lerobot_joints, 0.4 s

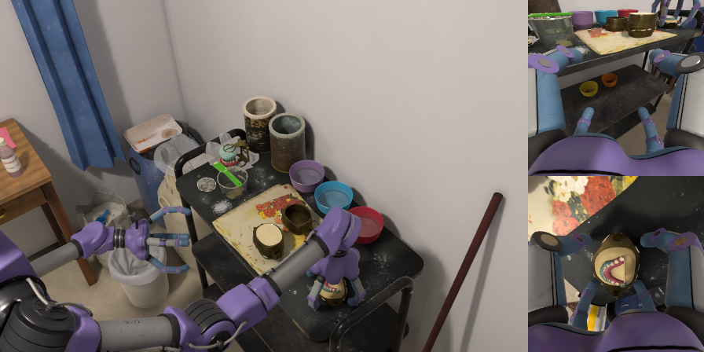R joints 44 13 52 55 -120 121, 709 -377 823, 0 8 -100, 4 -100 -8, 118, tips 0 -69 179, 69 0 178, -1 68 178, -69 0 179. L joints -9 3 86 106 -50 49, 580 98 771, 71 -68 -18, -40 -60 70, 153, tips 0 86 179, 86 0 179, 0 -86 179, -86 0 179. Camera -30 -912 2176, 49 51 -71, 67 -74 -6
{"right_j1.pos": 43.6, "right_j2.pos": 12.6, "right_j3.pos": 52.3, "right_j4.pos": 54.7, "right_j5.pos": -120.0, "right_j6.pos": 121.5, "right_grip.pos": 60, "right_thumb_x.pos": 0.0, "right_thumb_y.pos": -68.9, "right_thumb_z.pos": 178.8, "right_index_x.pos": 69.2, "right_index_y.pos": 0.0, "right_index_z.pos": 178.5, "right_middle_x.pos": -0.7, "right_middle_y.pos": 68.4, "right_middle_z.pos": 178.2, "right_ring_x.pos": -69.1, "right_ring_y.pos": 0.0, "right_ring_z.pos": 178.5, "left_j1.pos": -9.4, "left_j2.pos": 2.9, "left_j3.pos": 85.7, "left_j4.pos": 105.9, "left_j5.pos": -50.3, "left_j6.pos": 48.9, "left_grip.pos": 78, "left_thumb_x.pos": 0.0, "left_thumb_y.pos": 86.3, "left_thumb_z.pos": 178.8, "left_index_x.pos": 86.3, "left_index_y.pos": -0.1, "left_index_z.pos": 179.3, "left_middle_x.pos": 0.0, "left_middle_y.pos": -86.2, "left_middle_z.pos": 179.3, "left_ring_x.pos": -86.2, "left_ring_y.pos": 0.0, "left_ring_z.pos": 179.3}

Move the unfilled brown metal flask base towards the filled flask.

{"right_j1.pos": 43.6, "right_j2.pos": 12.7, "right_j3.pos": 52.0, "right_j4.pos": 54.9, "right_j5.pos": -119.7, "right_j6.pos": 121.2, "right_grip.pos": 47, "right_thumb_x.pos": 0.0, "right_thumb_y.pos": -55.1, "right_thumb_z.pos": 178.9, "right_index_x.pos": 55.9, "right_index_y.pos": 0.0, "right_index_z.pos": 178.5, "right_middle_x.pos": 0.3, "right_middle_y.pos": 56.3, "right_middle_z.pos": 178.5, "right_ring_x.pos": -55.7, "right_ring_y.pos": 0.0, "right_ring_z.pos": 178.5, "left_j1.pos": -9.4, "left_j2.pos": 2.8, "left_j3.pos": 85.7, "left_j4.pos": 105.8, "left_j5.pos": -50.3, "left_j6.pos": 49.0, "left_grip.pos": 78, "left_thumb_x.pos": 0.0, "left_thumb_y.pos": 86.3, "left_thumb_z.pos": 178.8, "left_index_x.pos": 86.6, "left_index_y.pos": -0.1, "left_index_z.pos": 179.3, "left_middle_x.pos": 0.0, "left_middle_y.pos": -86.5, "left_middle_z.pos": 179.3, "left_ring_x.pos": -86.5, "left_ring_y.pos": 0.0, "left_ring_z.pos": 179.3}
